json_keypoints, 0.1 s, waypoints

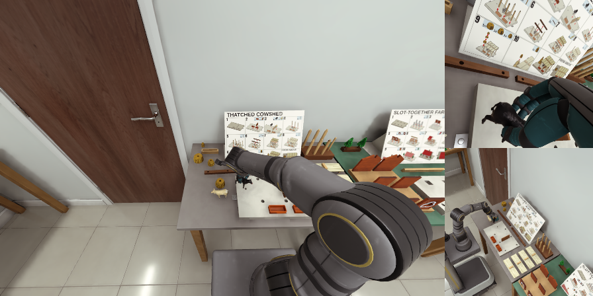R 412 62 119, -11 8 -99, 77 -62 -13, 17, tips 13 25 104, 20 55 105, 5 55 105. Base. Camera 22 157 661, 74 -2 -68, -2 -100 0
{"arm": {"points": [424.8, 53.1, 238.1, 397.6, 73.7, 121.6, 426.1, 50.6, 116.7], "thumb": [13.1, 25.2, 103.8], "index": [20.2, 55.0, 105.1], "middle": [5.1, 54.7, 104.8]}, "base": [0.0, 0.0, 0.000]}

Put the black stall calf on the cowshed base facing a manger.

{"arm": {"points": [413.5, -60.0, 222.1, 412.0, -49.8, 102.1, 415.1, -71.8, 102.2], "thumb": [14.2, 36.6, 100.6], "index": [19.0, 49.7, 103.1], "middle": [5.5, 49.2, 102.6]}, "base": [-0.1, -0.1, 0.000]}
